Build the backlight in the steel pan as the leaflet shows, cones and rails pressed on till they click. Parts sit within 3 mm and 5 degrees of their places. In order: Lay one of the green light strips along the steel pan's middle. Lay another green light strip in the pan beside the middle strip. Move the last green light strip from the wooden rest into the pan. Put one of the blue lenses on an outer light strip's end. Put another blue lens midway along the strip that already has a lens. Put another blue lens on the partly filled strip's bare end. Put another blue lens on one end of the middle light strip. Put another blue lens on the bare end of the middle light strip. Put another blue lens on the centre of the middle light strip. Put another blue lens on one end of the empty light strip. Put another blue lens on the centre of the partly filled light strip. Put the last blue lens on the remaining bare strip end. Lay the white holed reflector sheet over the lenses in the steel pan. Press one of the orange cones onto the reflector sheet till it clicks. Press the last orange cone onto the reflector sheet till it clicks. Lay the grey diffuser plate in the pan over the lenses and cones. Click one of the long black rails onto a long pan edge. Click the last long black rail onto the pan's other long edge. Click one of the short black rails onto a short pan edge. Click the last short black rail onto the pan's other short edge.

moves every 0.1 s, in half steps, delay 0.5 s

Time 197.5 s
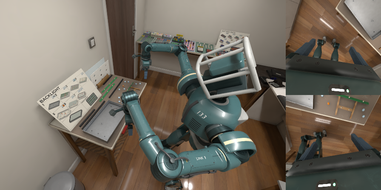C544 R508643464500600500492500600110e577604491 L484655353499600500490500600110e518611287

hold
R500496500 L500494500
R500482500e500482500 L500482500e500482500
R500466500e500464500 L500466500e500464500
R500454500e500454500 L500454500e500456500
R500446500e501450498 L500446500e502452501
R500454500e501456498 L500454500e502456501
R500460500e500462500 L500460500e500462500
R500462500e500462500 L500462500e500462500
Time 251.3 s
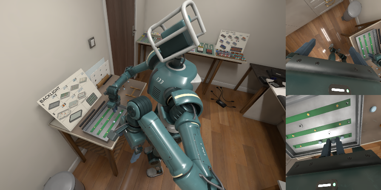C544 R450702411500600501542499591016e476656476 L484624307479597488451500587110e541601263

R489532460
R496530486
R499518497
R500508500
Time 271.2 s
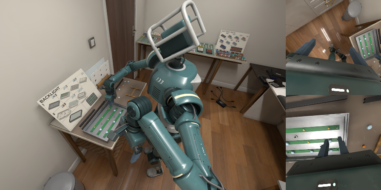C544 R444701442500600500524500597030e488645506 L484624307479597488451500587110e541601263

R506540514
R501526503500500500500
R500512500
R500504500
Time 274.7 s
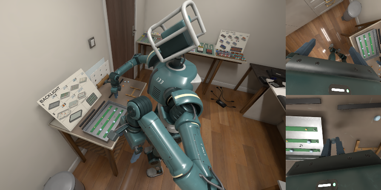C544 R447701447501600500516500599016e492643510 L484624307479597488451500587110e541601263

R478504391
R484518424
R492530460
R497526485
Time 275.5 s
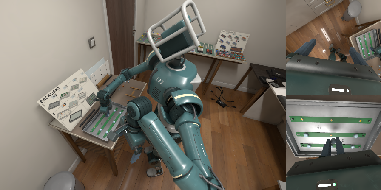C544 R438706406501600500517500599016e472654472 L484625307479597488451500587110e541601263

hold
hold
R500514500
R498528499
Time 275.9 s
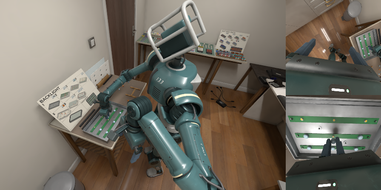C544 R438708406501600500517500599016e473655471 L484624307479597488451500587110e541601263

R500532500500498500500
R500526500
R500522500
R500516500
hold
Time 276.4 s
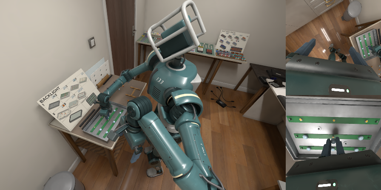C544 R438711406501600500517500599016e473656471 L484624307479597488451500587110e541601263

hold
hold
R500500500500500500514
hold
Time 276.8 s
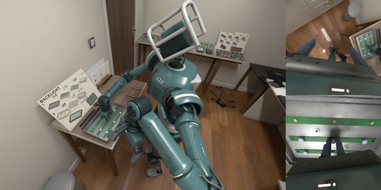C544 R438716406501600500516500599016e474657470 L484624307479597488451500587110e541601263

hold
hold
R500484500
R500458500
R503440520e489476526
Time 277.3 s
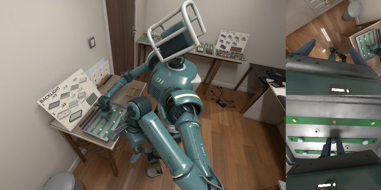C544 R438716406501600500516500599030e474657470 L484624307479597488451500587110e541601263

R511438551
R519452585
R525480606
R527496616
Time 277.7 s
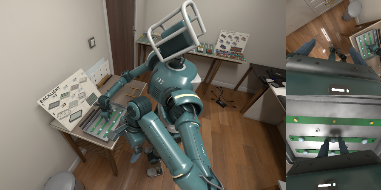C544 R438710406500600500516500599030e474656471 L484624307479597488451500587110e541601263

R528502619
R528502621
R529500620
R529500620e566440589
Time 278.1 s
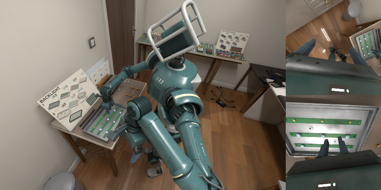C544 R442702422500600500516500599030e477651488 L484625307479597488451500587110e541601263

R528500619e566430580
R528500621
R530500622
R529500620
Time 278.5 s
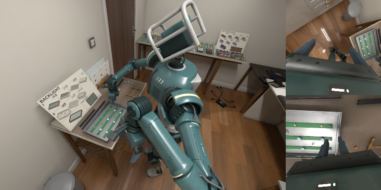C544 R449702448500600500516500599030e492644509 L484625307479597488451500587110e541601263

R528500621
R529500620
R530500622
R529500620
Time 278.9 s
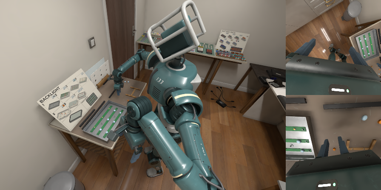C544 R456701474500600500516500599030e507627525 L484624307479597488451500587110e541601263

R528500621
R528506614
R527514607
R520526581
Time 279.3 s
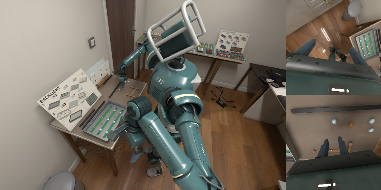C544 R463701503500600500516500599030e519609531 L484624307479597488451500587110e541601263

R512538542
R506540514
R501526503
R500512500
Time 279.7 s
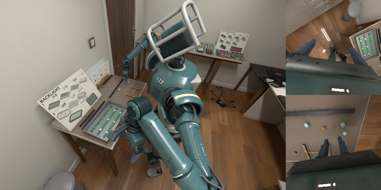C544 R469702525499600500516500599030e524598531 L484624307479597488451500587110e541601263

hold
R500502500
hold
hold
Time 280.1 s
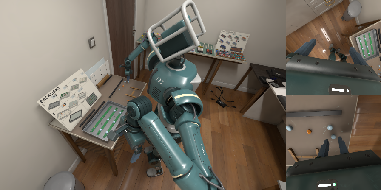C544 R471710531499600500516500599030e523601531 L484624307479597488451500587110e541601263

hold
hold
hold
R501500498
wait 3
R500512500
R500522500502502501500
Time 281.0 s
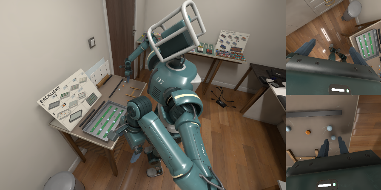C544 R471710531499600500516500599030e523602531 L484624307479597488451500587110e541601263

R500526500
R500524500
R500518500
R500512500
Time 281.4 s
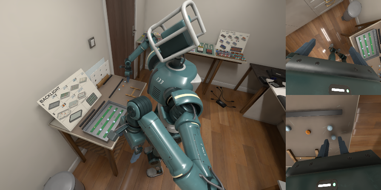C544 R471711531499600500516500599030e523602531 L484624307479597488451500587110e541601263

R500506500
hold
hold
R500500500500500500483
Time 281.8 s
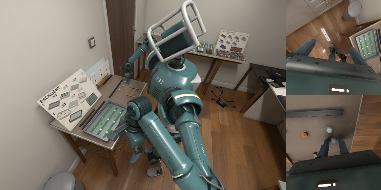C544 R471716531499600501517499598030e521606531 L484624307479597488451500587110e541601263

hold
hold
hold
hold
hold
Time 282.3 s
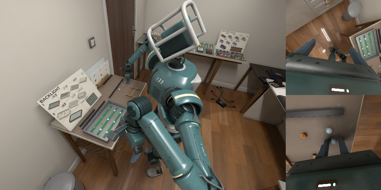C544 R471717531499600501517499599025e521607531 L484624307479597488451500587110e541601263

R500470500
R497440496
R489424474
R482430448
R471456419
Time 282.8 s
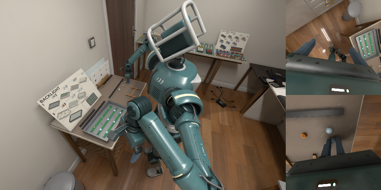C544 R471717531499600501517499599016e521607531 L484624307479597488451500587110e541601263

R461486393
R459500381
R458502383
R458502383
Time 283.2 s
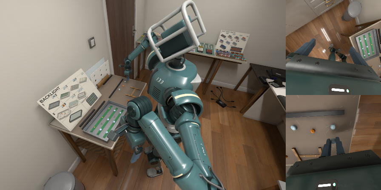C544 R469702525499600501517499599016e524598531 L484624307479597488451500587110e541601263

R459502381e443590474
R461500382e437586464
R459500381e430582454
R460502384
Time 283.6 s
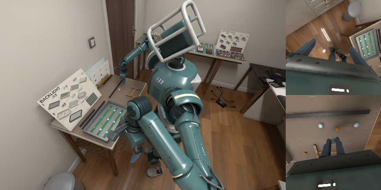C544 R460701501500600501517499599016e518610530 L484624307479597488451500587110e541601263

R458500383
R461500382
R462502385
R462502387
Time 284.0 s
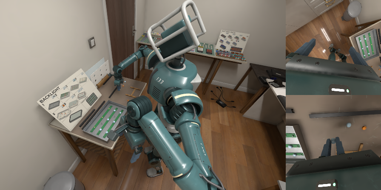C544 R449701472500600501517499599016e505630523 L484625307479597488451500587110e541601263

R468504399
R478520430500498500500
R487532464
R496528486
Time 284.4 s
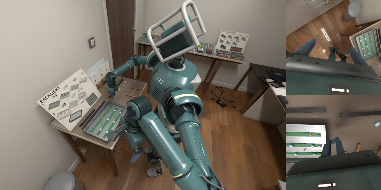C544 R440702447500600501517499599016e488644507 L484624307479597488451500587110e541601263

R499518497
R500510500
hold
hold
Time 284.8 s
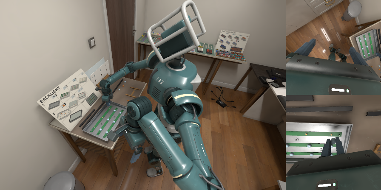C544 R435706434500600501516499599016e480650493 L484624307479597488451500587110e541601263

hold
hold
R500514500
R500528500
